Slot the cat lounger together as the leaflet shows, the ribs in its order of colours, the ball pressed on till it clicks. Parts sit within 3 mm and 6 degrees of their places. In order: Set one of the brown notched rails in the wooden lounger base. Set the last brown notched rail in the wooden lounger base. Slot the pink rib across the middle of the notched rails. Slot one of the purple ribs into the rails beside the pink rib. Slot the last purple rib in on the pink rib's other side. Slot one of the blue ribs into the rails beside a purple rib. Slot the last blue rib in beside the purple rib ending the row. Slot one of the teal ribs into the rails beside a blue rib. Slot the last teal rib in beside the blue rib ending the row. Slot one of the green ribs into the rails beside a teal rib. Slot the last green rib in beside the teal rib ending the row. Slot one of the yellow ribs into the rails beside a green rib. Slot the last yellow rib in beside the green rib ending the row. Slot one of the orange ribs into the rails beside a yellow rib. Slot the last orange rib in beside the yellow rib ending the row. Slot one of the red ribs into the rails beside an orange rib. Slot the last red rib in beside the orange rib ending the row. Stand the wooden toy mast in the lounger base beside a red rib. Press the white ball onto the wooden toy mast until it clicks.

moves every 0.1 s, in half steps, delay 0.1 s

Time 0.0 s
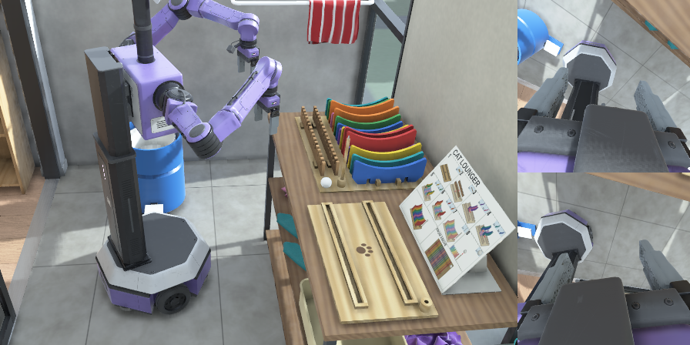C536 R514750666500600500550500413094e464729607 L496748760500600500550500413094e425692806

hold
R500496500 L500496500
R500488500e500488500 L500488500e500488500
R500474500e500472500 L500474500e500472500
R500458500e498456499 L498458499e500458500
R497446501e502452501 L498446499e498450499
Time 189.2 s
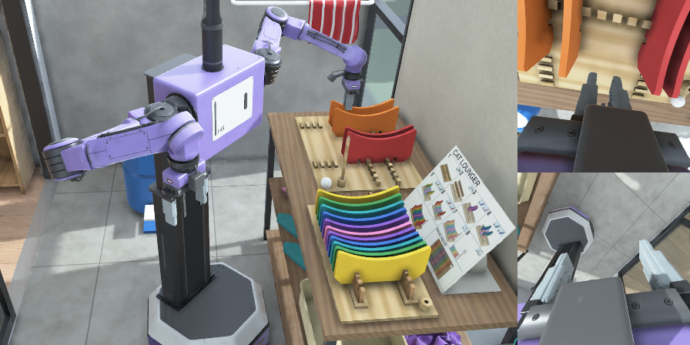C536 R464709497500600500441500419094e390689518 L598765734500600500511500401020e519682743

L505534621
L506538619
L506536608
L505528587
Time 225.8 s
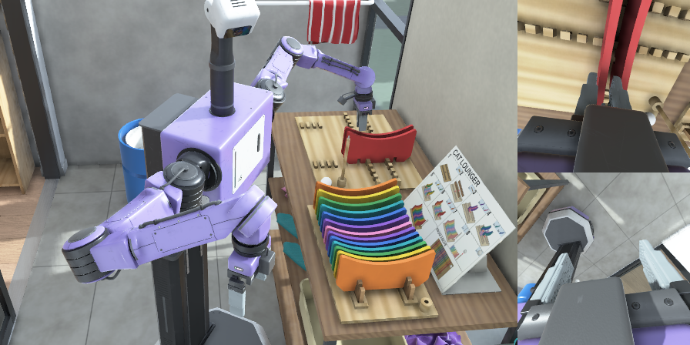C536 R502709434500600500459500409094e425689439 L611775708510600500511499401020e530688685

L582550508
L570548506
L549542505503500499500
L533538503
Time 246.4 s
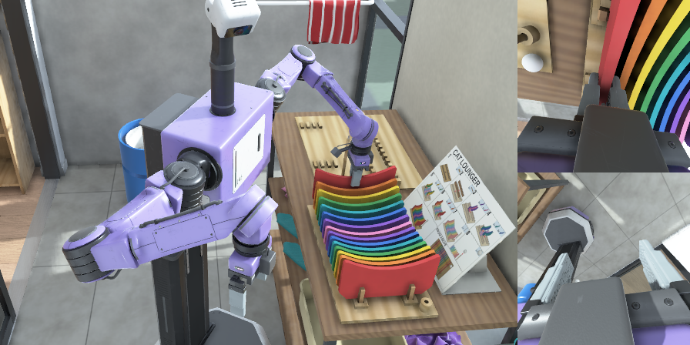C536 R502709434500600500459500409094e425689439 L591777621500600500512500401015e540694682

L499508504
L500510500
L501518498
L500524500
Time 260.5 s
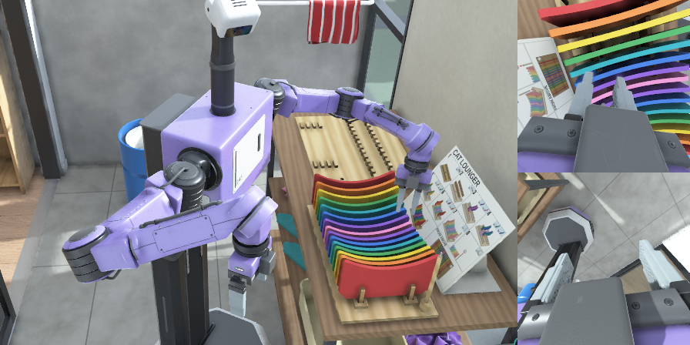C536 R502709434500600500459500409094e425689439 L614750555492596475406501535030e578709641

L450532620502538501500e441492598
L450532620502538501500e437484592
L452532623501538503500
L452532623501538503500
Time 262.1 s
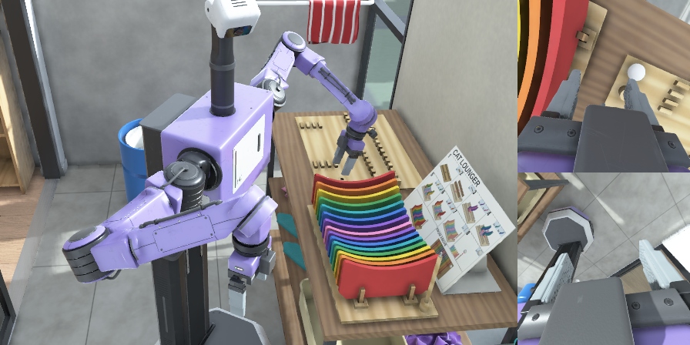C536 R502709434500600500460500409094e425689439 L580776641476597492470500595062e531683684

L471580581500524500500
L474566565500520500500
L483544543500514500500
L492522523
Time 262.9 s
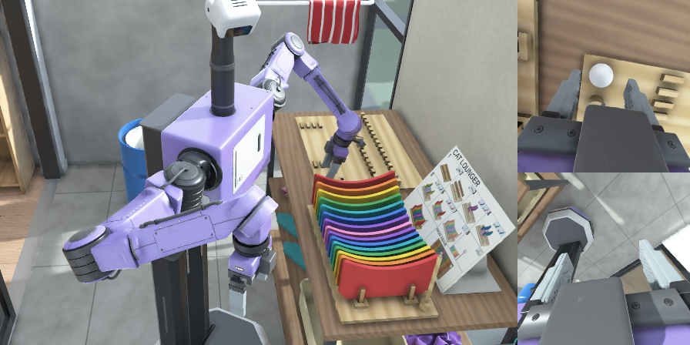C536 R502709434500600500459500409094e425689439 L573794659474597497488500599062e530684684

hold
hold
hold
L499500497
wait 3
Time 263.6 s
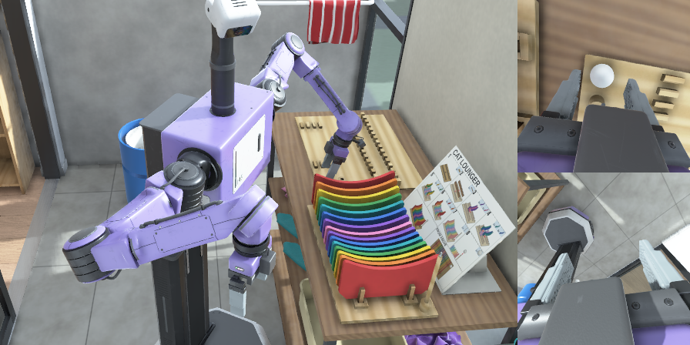C536 R502709434500600500459500409094e425689439 L573794658474597497488500599062e530684684

L500520500
L500538500
L500554500
L500556500
L500552500501500498500
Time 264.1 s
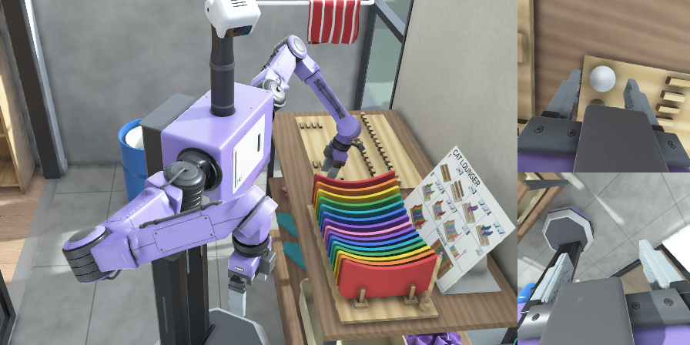C536 R502709434500600500459500409094e425689439 L573799658474596497488500599062e533687684

L500542500
L500524500
hold
hold
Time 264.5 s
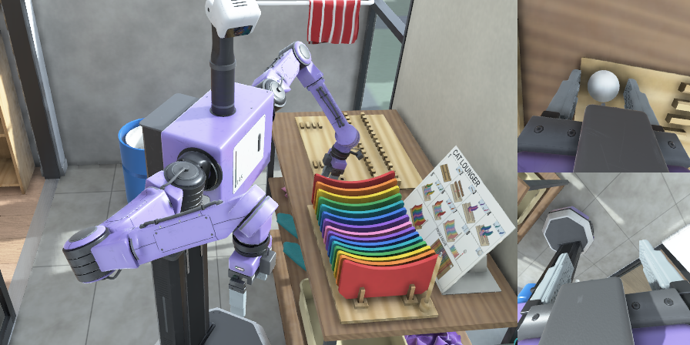C536 R502709434500600500459500409094e425689439 L573807658474597497488500599062e537691683

hold
L500500500500500500470
hold
hold
hold
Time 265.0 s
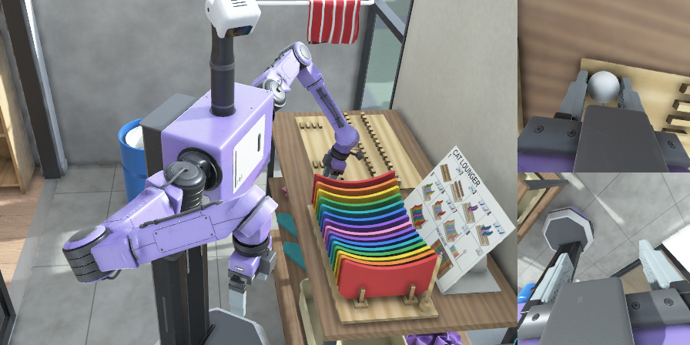C536 R502709434500600500459500409094e425689439 L573808658474597497488500599041e537691683

L500484500
L500458500
L501422498e466456507
L500394494500498500500
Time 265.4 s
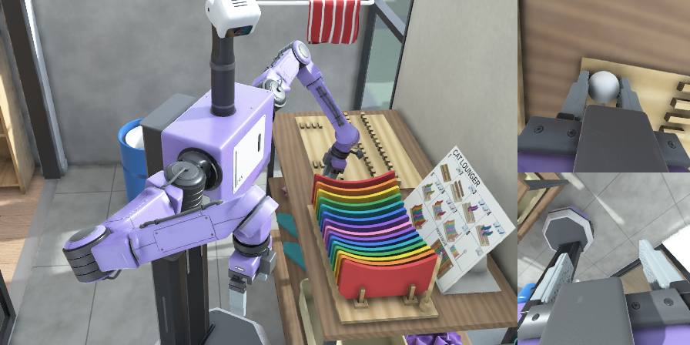C536 R502709434500600500459500409094e425689439 L573805658475597497488500599041e535690683

L509384476500492500500
L520392445499484502500
L532408418499476502500
L538424399499470502500
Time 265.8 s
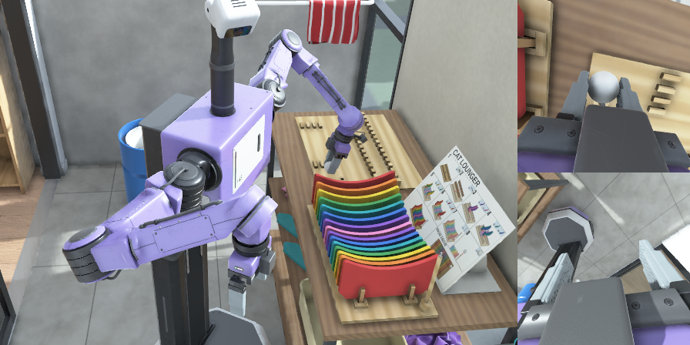C536 R502709434500600500460500409094e426689439 L574786654476597496484500599041e528681684

L542436388499466502500
L544444382499466502500
L545450380498464499500
L545456380498464499500
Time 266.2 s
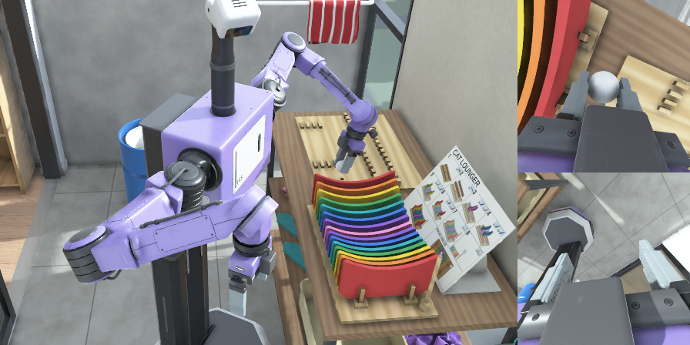C536 R502709434500600500459500409094e426689439 L582773635476597491464499593041e533685684

L546462378498462499500
L548464377500462500500
L548468377500462500500
L548468377500462500500
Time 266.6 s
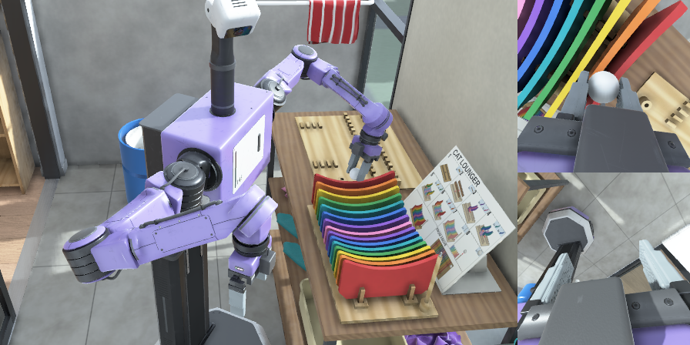C536 R502709434500600500459500409094e426689439 L590765613479597486444500583041e545694680

L548470377500462500500
L548470377498462499500e577554428
L548470377498462499500
L548470377499462497500
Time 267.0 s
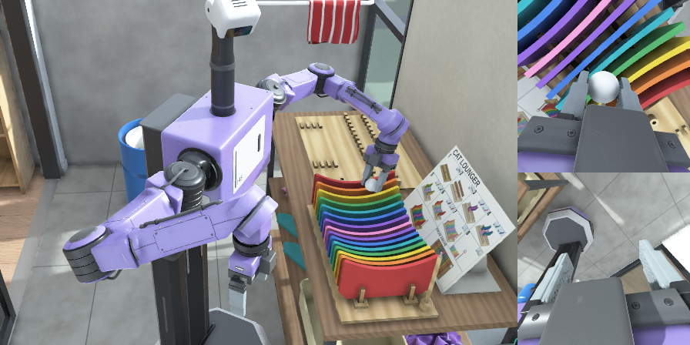C536 R502709434500600500459500409094e425689439 L599760590482597481426499567041e559705669

L548470377501462498500
L548470377501462498500e563518401
L548470377500462500500e556512397
L548470377498462499500e548506396
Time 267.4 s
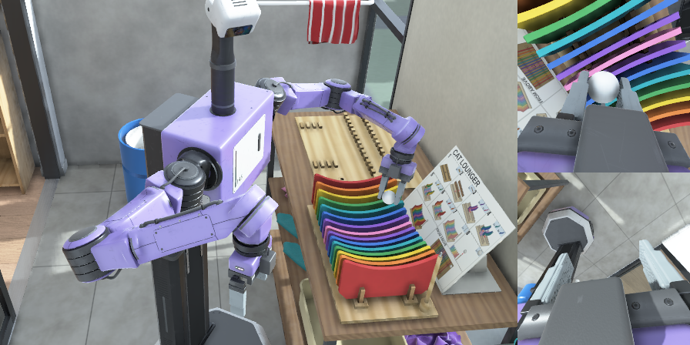C536 R502709434500600500459500409094e425689439 L608754568487597478412499548041e572710652

L548470379498462499500e544494390
L550470380499462497500e536488388
L550470380501462498500e529478383
L550470378499462497500e520476378
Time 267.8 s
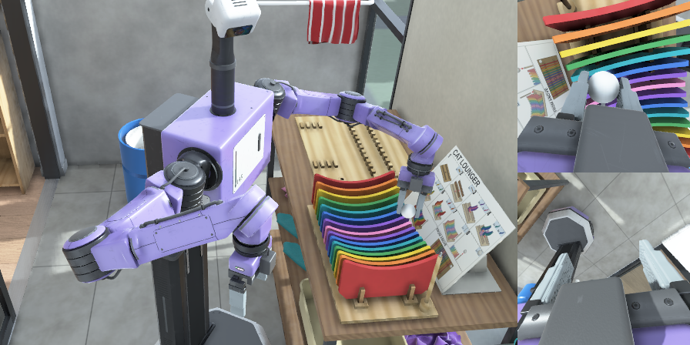C536 R502709434500600500459500409094e425689439 L617749546492597476404499527041e580710631

L550470378499462497500e511468374
L550472380499462497500e500464368
L545474391499464497500e490462373
L538478412499470497500e482468390
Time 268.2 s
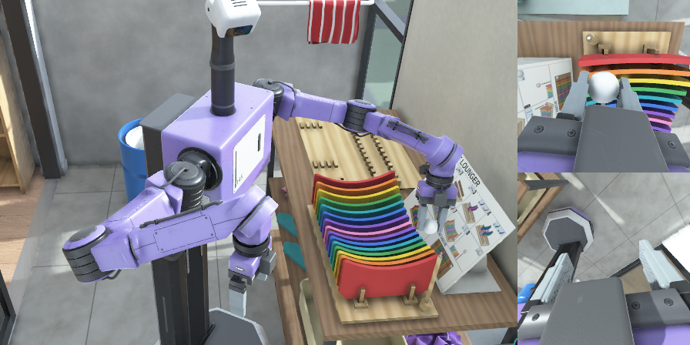C536 R502709434500600500459500409094e425689439 L625743523498597475400499504041e583704608

L527484442499480497500
L516492472
hold
hold
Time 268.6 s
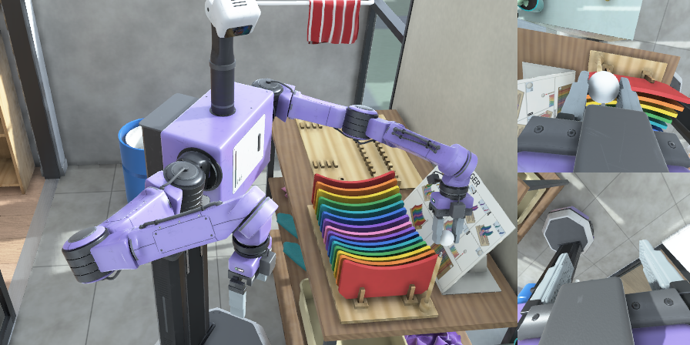C536 R502710434500600500459500409094e425689439 L630740510503597475401500489041e580699592

hold
hold
hold
L500514500500498500500
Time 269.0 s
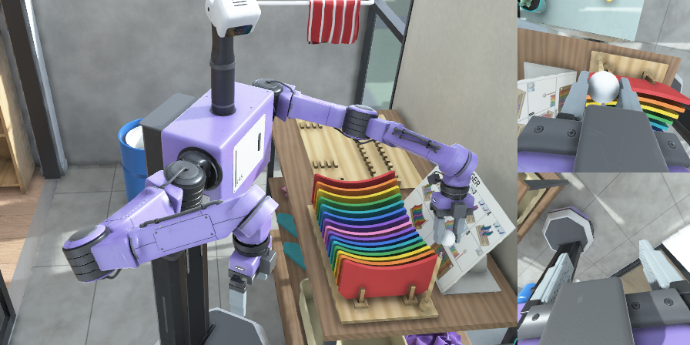C536 R502709434500600500459500409094e425689439 L631740511503597474401500489041e580699592

L502528501
L502540501
L502542501
L502538501
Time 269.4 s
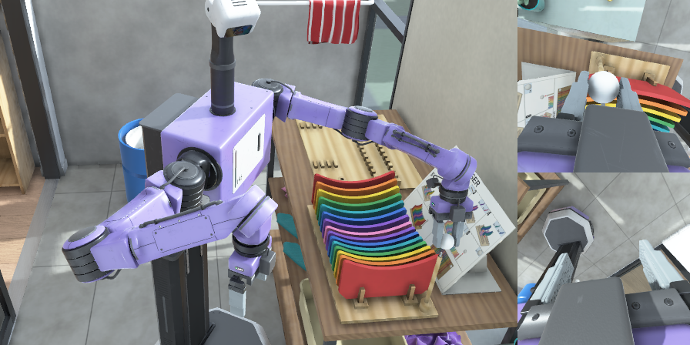C536 R502709434500600500459500409094e425689439 L631744510503597475401500488041e580701592

L500530500
L500526500
L499526502
L499526504e499516502
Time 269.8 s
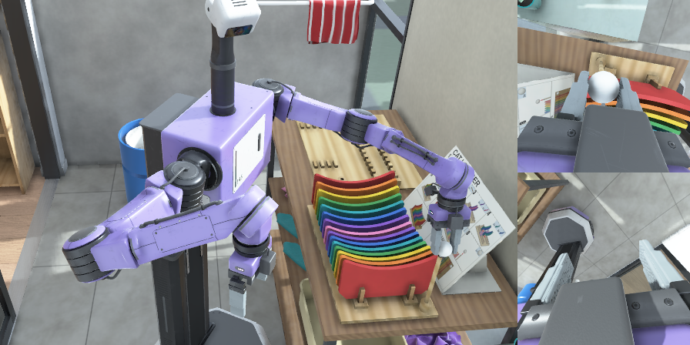C536 R502709434500600500459500409094e425689439 L631750510503597474401500488041e580703592

L501534504e497524501
L504534501e496522501
L504532501e496516499
L501522504e499506502
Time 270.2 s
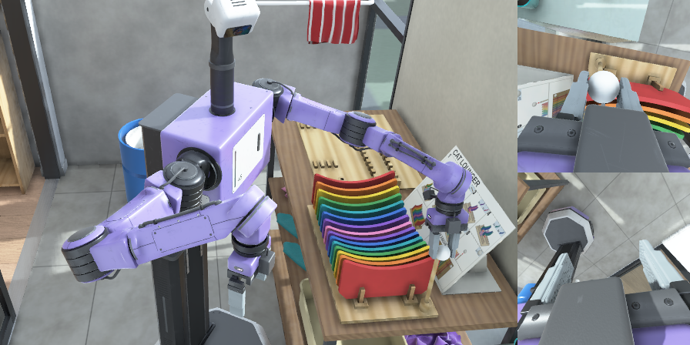C536 R502710434500600500459500409094e425689439 L631754510503596474401500488041e579706592

Le501500503
R501498504 L501494509500498500500
L501482509
L501482509
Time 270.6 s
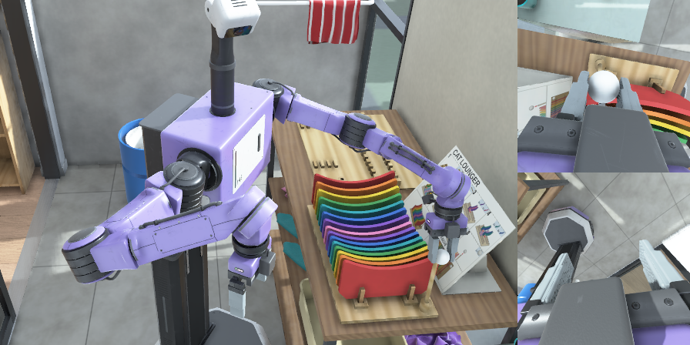C536 R502710434500600500459500409094e425689439 L631756510503596474401500488041e579707592

L501488509502500501500
L500496506
hold
hold
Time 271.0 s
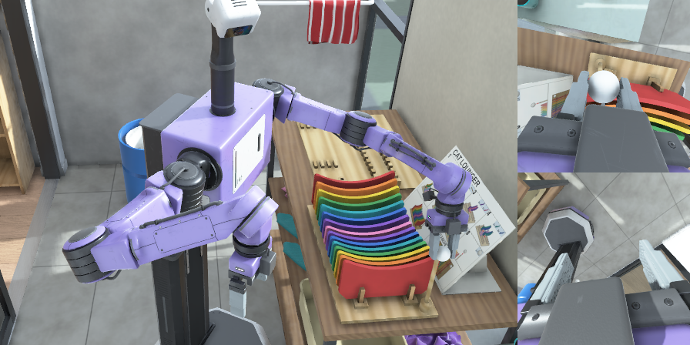C536 R502710434500600500459500409094e425689439 L631754510503596474401500488041e580705593

L502498494
L502496488
L502488484
L501480485
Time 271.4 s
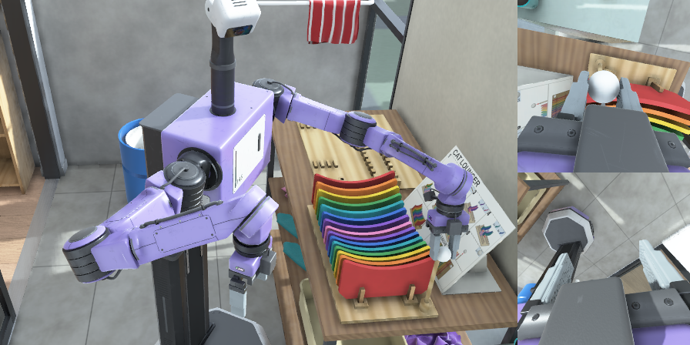C536 R502710434500600500460500409094e426689439 L631754509503597474401500488041e579705591

L501464492
L500452500e501484496
L501446504
L500450506
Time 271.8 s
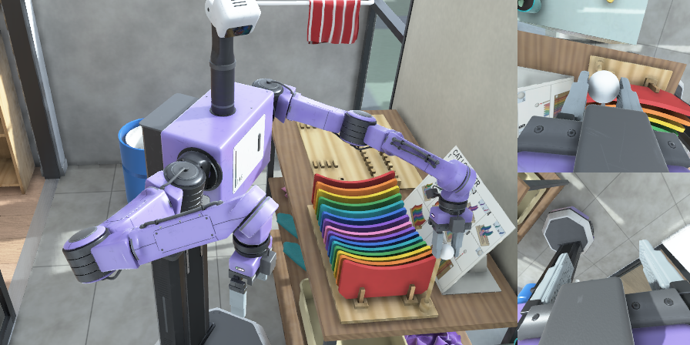C536 R502710434500600500460500409094e426689439 L631748508503597474401500488041e579702588

L501466504
L499484502
hold
hold
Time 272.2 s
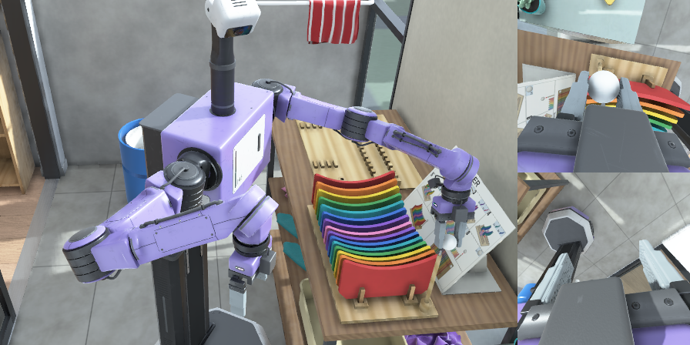C536 R502709434500600500460500409094e426689439 L631741508503597474401500488041e579699589

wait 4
L499500502
hold
hold
hold
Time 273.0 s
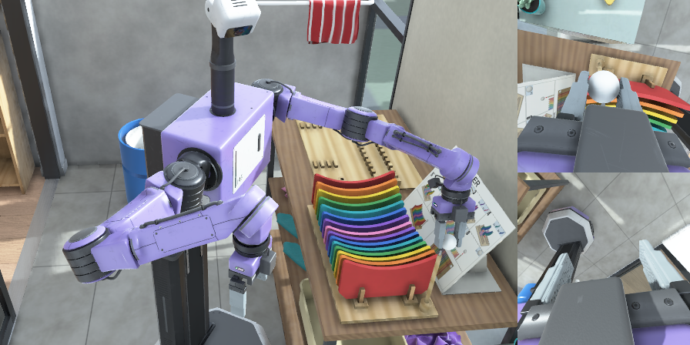C536 R502710434500600500459500409094e426689439 L631741508503597474401500488041e579699589

L502502501496494494500
L502502501493486489500
L501504503487476483500
L501502503484470479500e515520565
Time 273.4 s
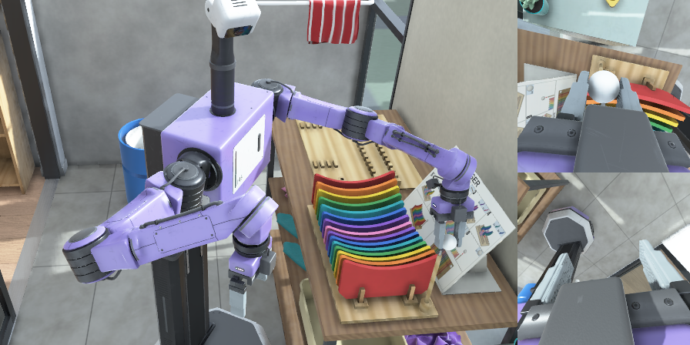C536 R502710434500600500459500409094e426689439 L631742508507596473401503484041e580700592

L501504504483468477500
L501502503483468477500
R498500499 L503502503483468477500e505516544
L503504503483468477500
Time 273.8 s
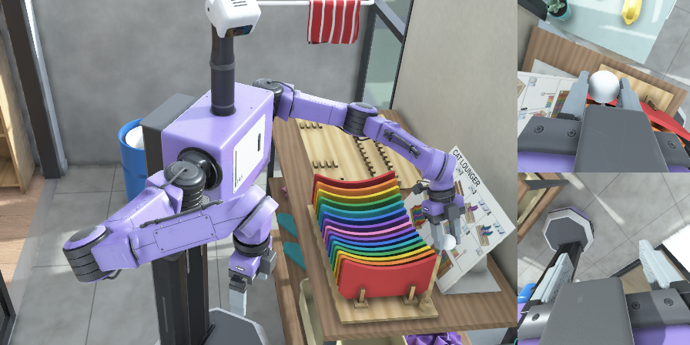C536 R502709434500600500459500409094e426689439 L632742509526591467408514464041e583703603

L503502503483468477500
L501502504483466475500
L501500504483466475500e499516515
L502502505483466475500
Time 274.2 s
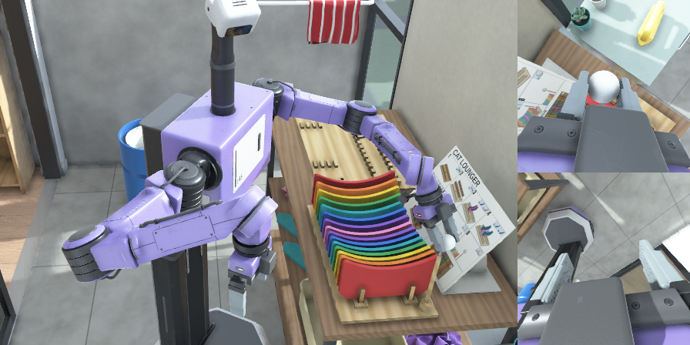C536 R502709434500600500459500409094e425688439 L632742509546581465420522444041e583705609

L503500503483468475500
L503500503483468475500
L501500504483466477500
L502500505483466477500
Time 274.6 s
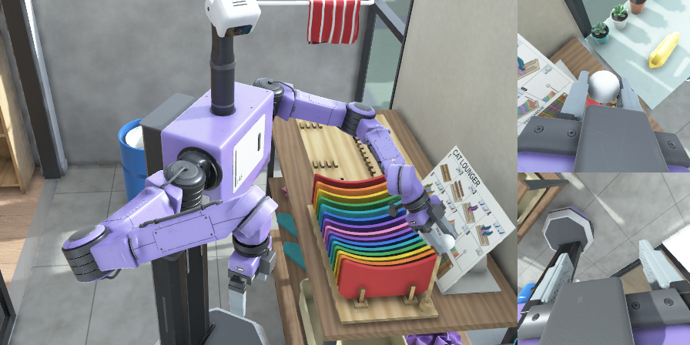C536 R502709434500600500459500409094e425688439 L633743510565569469437526427041e583708610

L501500504483466475500
L502500505483466475500
L501500504483466475500e489530471
L502500505483468477500
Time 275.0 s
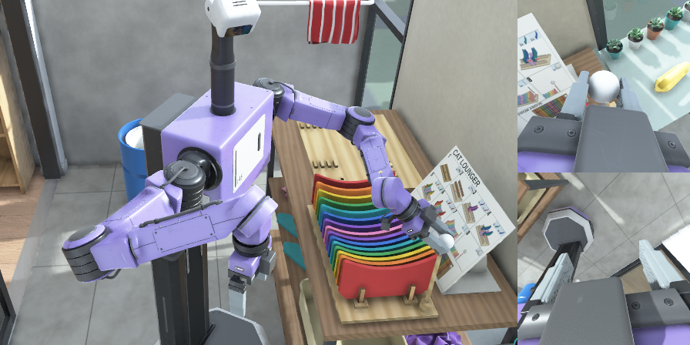C536 R502709434500600500459500409094e425688439 L633743511580555478458526413041e582711607

L502500507483468475500
L502500507483466475500
L500502506483466475500
L500504506483466475500e485514454
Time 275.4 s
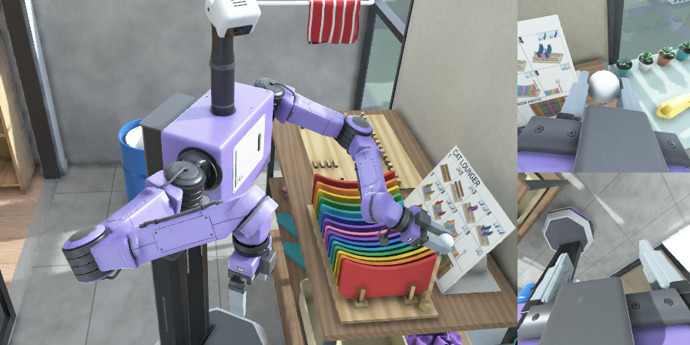C536 R502709434500600500459500409094e425689439 L633743512591540491481520404041e579716601

L500506506483468475500e487500448
L500506506483466475500e483498447
L500506506483466477500e479500446
L498506506485468478500
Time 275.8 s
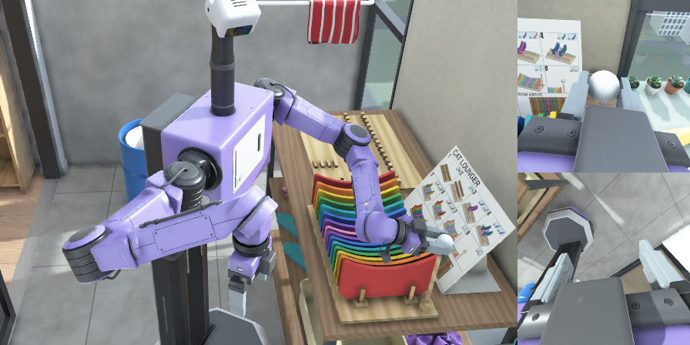C536 R502709434500600500459500409094e425689439 L634744513597525507505511401041e576718592

L498504506486474480500
L498504506488480485500
L499504504493488491500
hold
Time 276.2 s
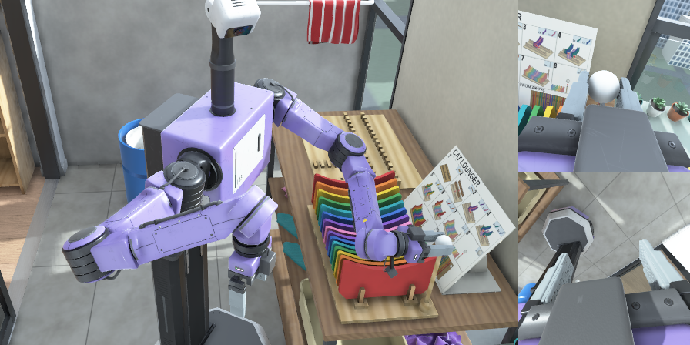C536 R502710434500600500459500409094e425689439 L633745514596514522523500403041e572720584

hold
hold
L500508500
L502516501
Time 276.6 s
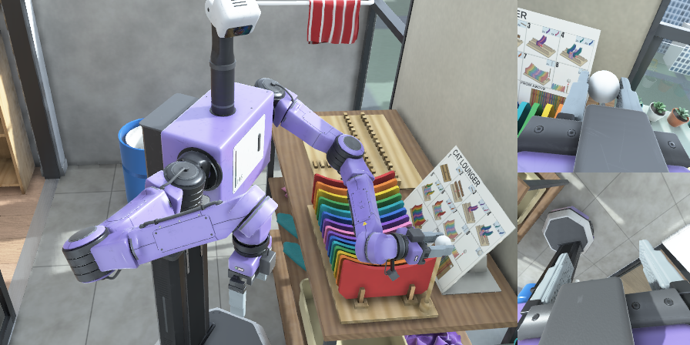C536 R502709434500600500459500409094e425689439 L633745514596513525525498403041e571721583

L501520498
L500516500
L500514500
L500512500
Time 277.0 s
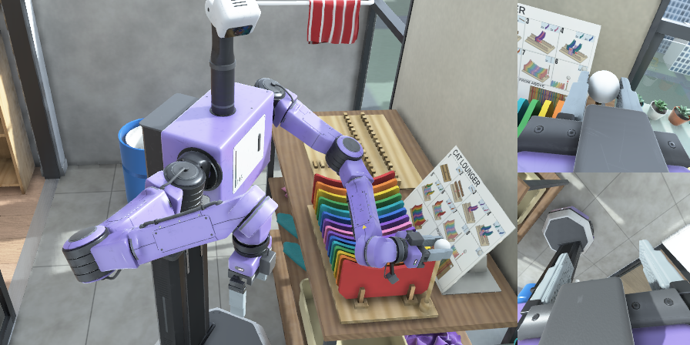C536 R502710434500600500459500409094e425689439 L633748514596513524525498403041e570722582

L500508500
hold
hold
hold
L501502496500498500500
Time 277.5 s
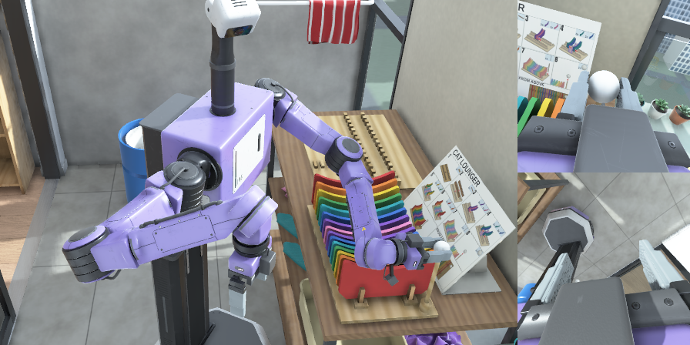C536 R502710434500600500459500409094e425689439 L633750514596513524525499403041e570722581

L501506490
L500510487
L501512492
L499514496
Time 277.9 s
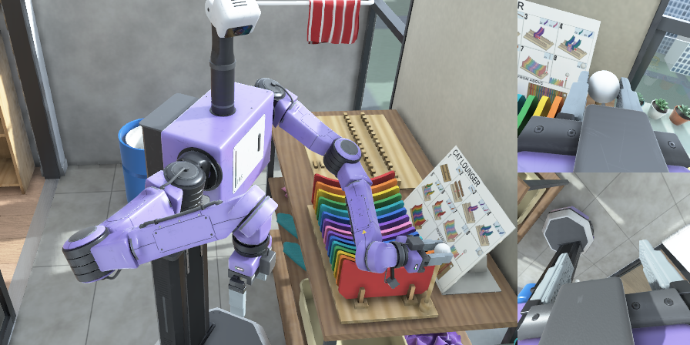C536 R502710434500600500459500409094e425689439 L634751512596513526526499403041e568722579

L500518500
hold
hold
L503510499
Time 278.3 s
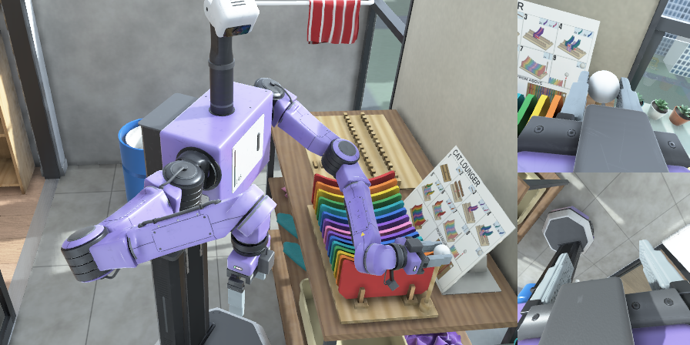C536 R501709435501600500459500409094e425689439 L633751512596511525526498403041e567722578

L504504499
hold
hold
hold
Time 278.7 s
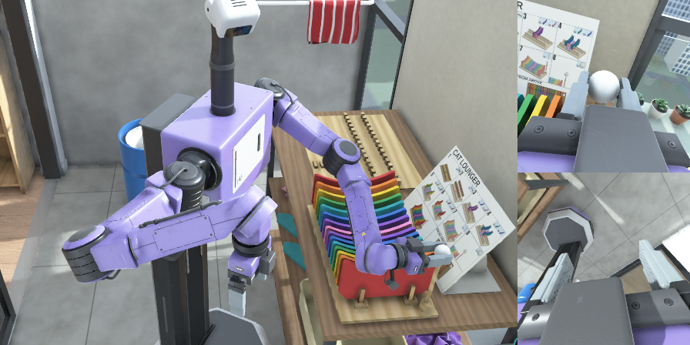C536 R502710434500600500459500409094e425689439 L634751512596512525526499403041e568722578

hold
L500496500
L500490500
L500488500
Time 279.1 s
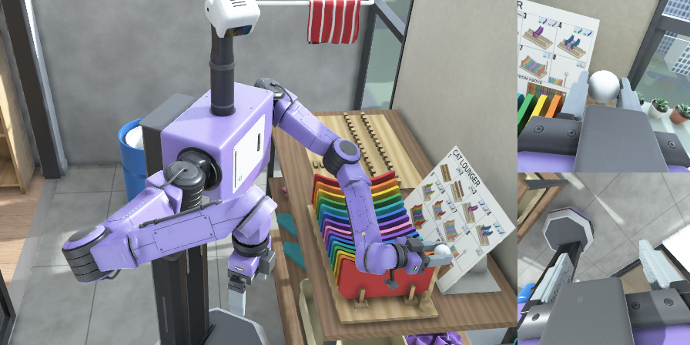C536 R502709434500600500459500409094e425689439 L633751512596513525526499403041e568722578

hold
hold
hold
hold
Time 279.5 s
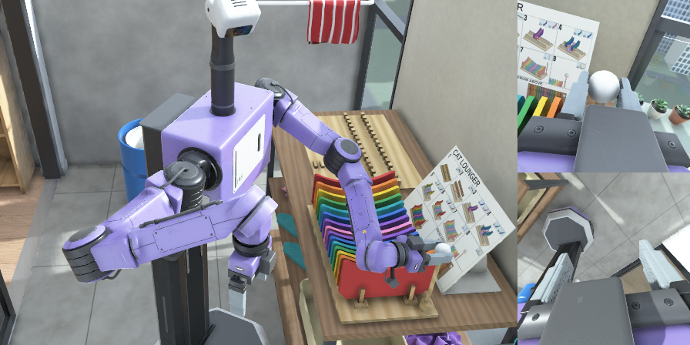C536 R502709434500600500459500409094e425689439 L633750512596513525526499403041e568721578

L500508500
L500514500
L500514500
L500506500500500500525
hold
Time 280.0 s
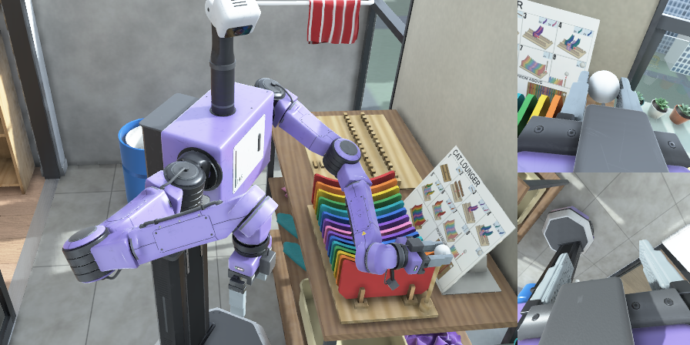C536 R502709434500600500459500409094e425689439 L634751512596512526526499403041e568722578

hold
hold
L497498501
L480494497
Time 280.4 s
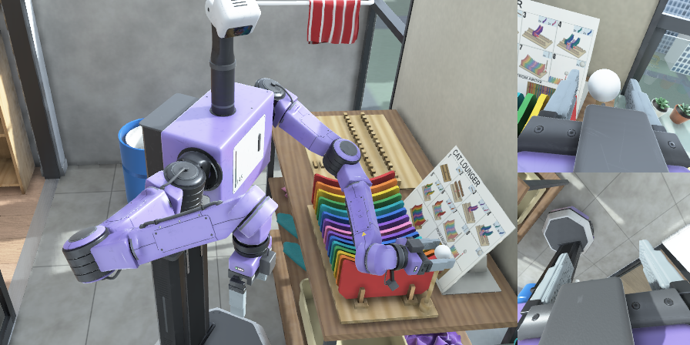C536 R502710434500600500459500409094e425689439 L634752512596513525526499403066e568722578

L459492490
L443488486
L436482483
L433470485
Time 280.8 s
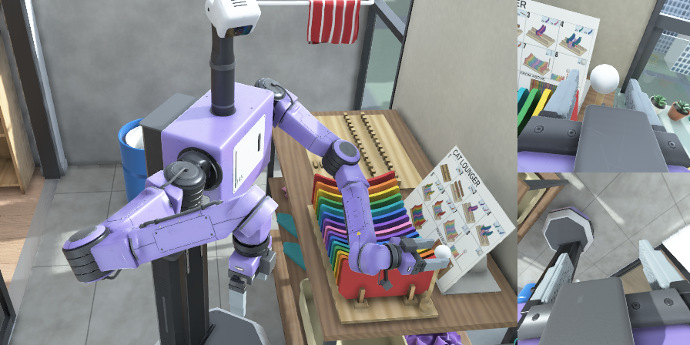C536 R502709434500600500459500409094e425689439 L628750511596513525526499403066e567723578

L434454483
L436440483
L440434485
L447438487
